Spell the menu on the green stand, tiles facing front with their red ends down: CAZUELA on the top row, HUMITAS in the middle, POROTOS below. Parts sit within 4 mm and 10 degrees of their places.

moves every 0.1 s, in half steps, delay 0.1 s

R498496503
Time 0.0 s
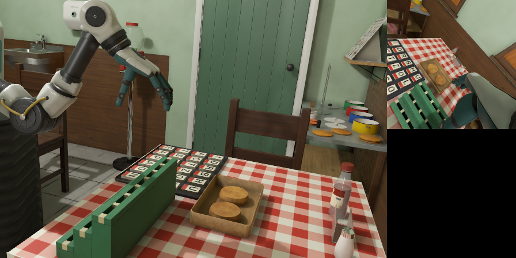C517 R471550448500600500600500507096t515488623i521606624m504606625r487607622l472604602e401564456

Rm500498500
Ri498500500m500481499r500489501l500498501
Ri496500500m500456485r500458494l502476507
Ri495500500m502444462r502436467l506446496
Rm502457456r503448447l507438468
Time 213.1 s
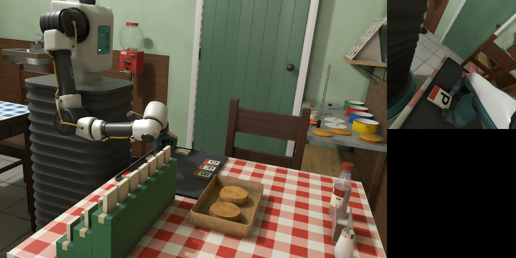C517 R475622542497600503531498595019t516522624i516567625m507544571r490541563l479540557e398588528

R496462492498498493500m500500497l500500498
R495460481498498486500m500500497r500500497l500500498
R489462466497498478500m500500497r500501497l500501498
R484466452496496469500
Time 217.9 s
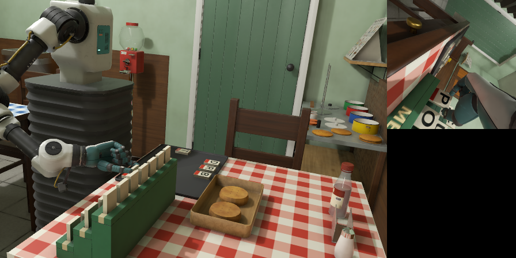C517 R460605474595510470530504595019t516523625i515568626m507545562r490543556l478542551e345566500

R506512499
hold
hold
R500498503
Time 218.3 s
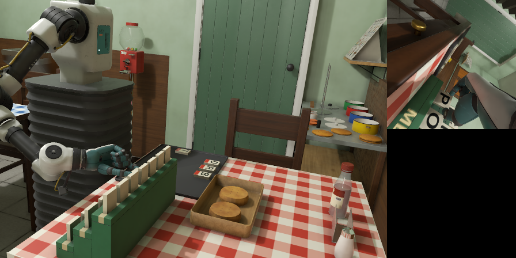C517 R461607474595510470530504595019t516523625i515568626m507545562r490543556l478542551e346568501

hold
Rt501509498i502491498
R499496502t500501500i500500501
R495494504t500498500i500502500
R491490505t500496500i500504500
R484482508t500491500i500510499m500499503r500499502l500499501
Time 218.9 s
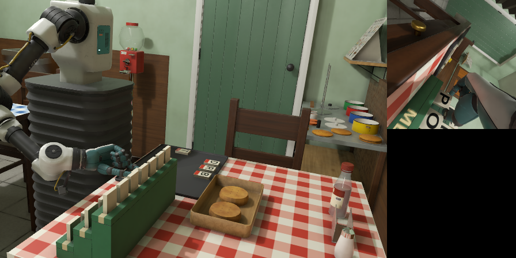C517 R460607474595511470530504595021t516521625i515571626m507545562r490543556l478542551e345566500

R474472510t500493500i500509500m500499507r500500504l500499504
R475470516502500501500t499496500i500505500m500498507r500499504l500499503
R486472525505498504500m499499507r500498506l501499505
R507476533505496506500m499500505r500498505l501499504
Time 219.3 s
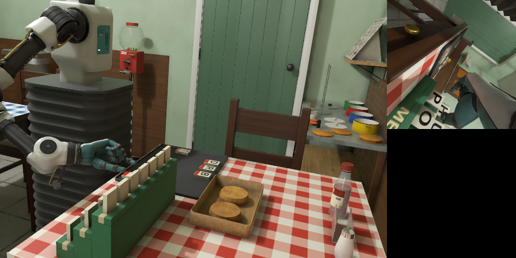C517 R455603476595512470529504596032t515514625i515579626m507543569r490542560l478540554e339558496

R525480542507494511500t500501500r500499504l501499504
R542486548509494515500m500501502
R550492549511494519500r500500502
R554498547511496521500m500500501l500500501
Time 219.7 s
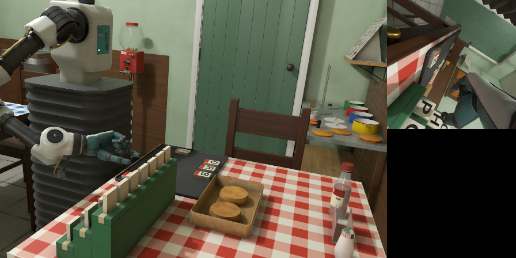C517 R460600484595520474526501597031t515515625i515579626m506543573r490540565l479539559e341561497

R557504544513496523500
R559512541512496524500
R563516539513496525500
R569516541514498528500
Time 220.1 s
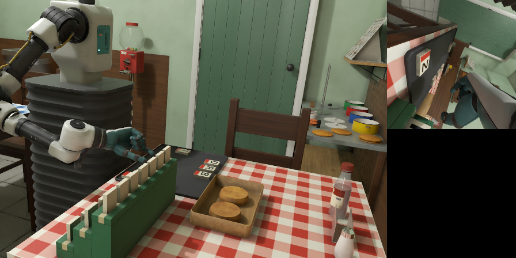C517 R471602493591535478524497597031t515515625i515579626m506543574r490540566l479539560e352570500

R572518544514500531500
R578516546513500535500
R580516547512500540500
R583510547511500541500
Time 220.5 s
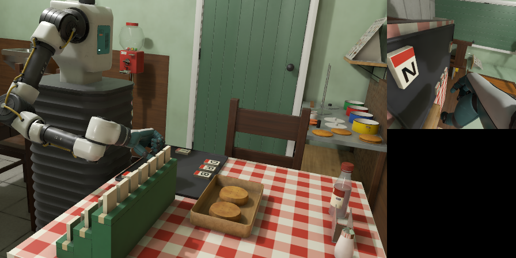C517 R485607501582555482525494597031t515515625i515579626m506543574r490540566l479539560e370580505

R582508548512500543500
R577504547512502543500
R576502546512502543500
R574500545511502541500
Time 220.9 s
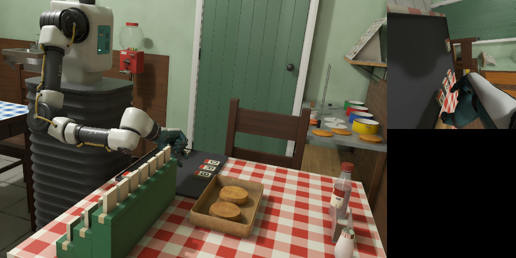C517 R500610510564576487527494596031t515515625i515579626m506543574r490540566l479539560e395583511

R574498542511500541500
R571498540511500541500
R569498536509502540500
R564500532509502540500
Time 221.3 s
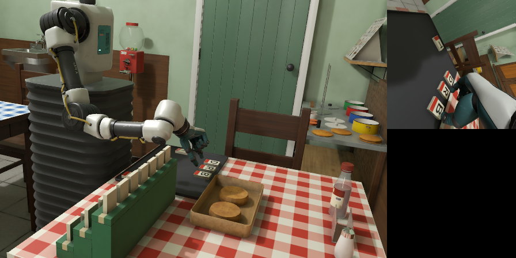C517 R513611518540591493529495596031t515515625i515579626m506543574r490540566l479539560e420577517

R556502529509502537500
R546506526508500532500
R532512520504500524500
R519520515502500514500
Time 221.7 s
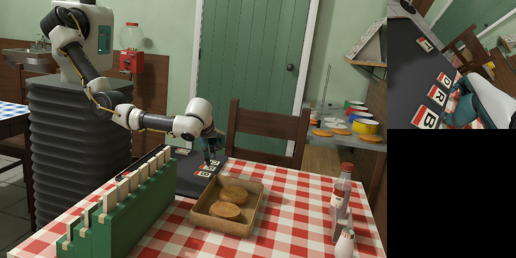C517 R523613523517599498531497595031t515515625i515579626m506543574r490540566l479539560e437565519

R508530509499500507500
R501530506500500503500
hold
hold
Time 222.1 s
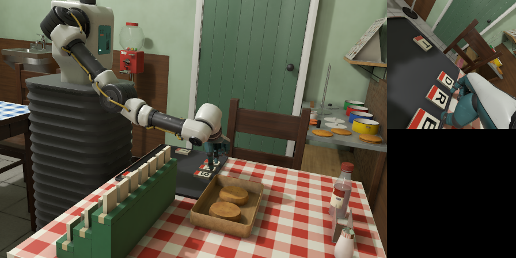C517 R525619525511599499531498595031t515515625i515579626m506543574r490540566l479539560e441562519

hold
R499498502
hold
hold
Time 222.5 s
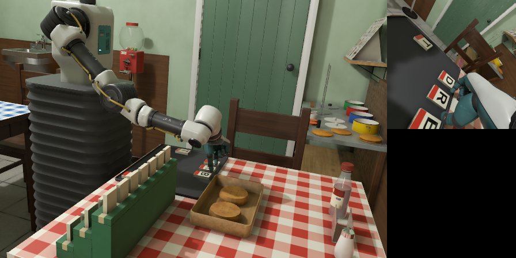C517 R525619525512599499531498595031t515515625i515579626m506543574r490540566l479539560e441562519

R499508504t500505500i500494500
R498520506500502497500
R498518506t500505500i500493500
Rt500505500i500493500
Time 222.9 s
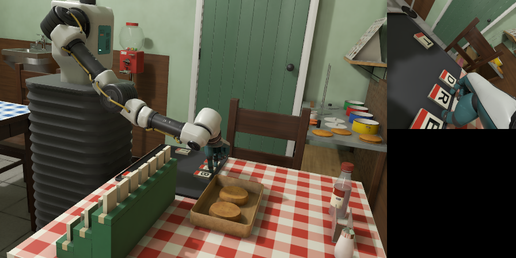C517 R525621525513599499532497595024t515519625i515573626m506543574r490540566l479539560e440563519

Ri500493500
Rt500505500i500492500
Rt500503499i500497499
Rt500508499i501492498r500500499l500500499
